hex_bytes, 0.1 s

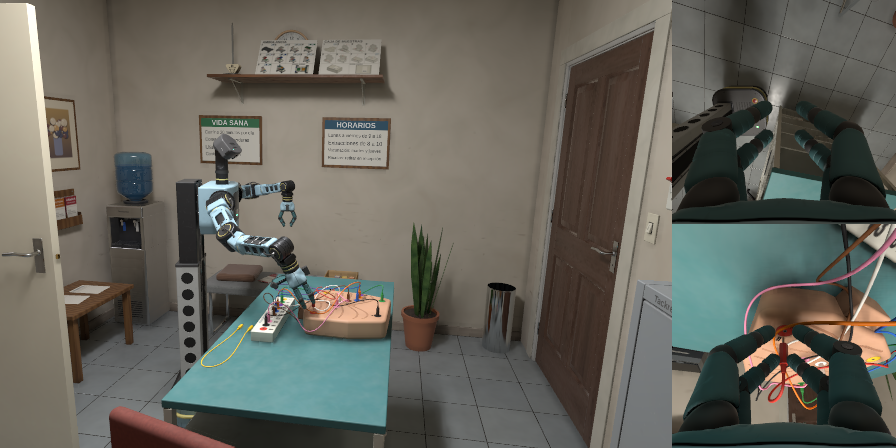R -89 572 1470, 41 90 11, -26 0 96, 17, tips 18 -16 131, 19 17 131, -19 10 131, -19 -12 131. L -272 487 2476, -1 100 10, 99 0 10, 24, tips 19 20 131, 19 -20 131, -19 -20 131, -19 21 132. Base. Camera 693, 0 19 98, 100 -2 0

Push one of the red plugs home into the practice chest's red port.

800800800800800800D9F800800800800800800800800800800800800800800800800800800C9C800800800800800800800800800800800800800800800
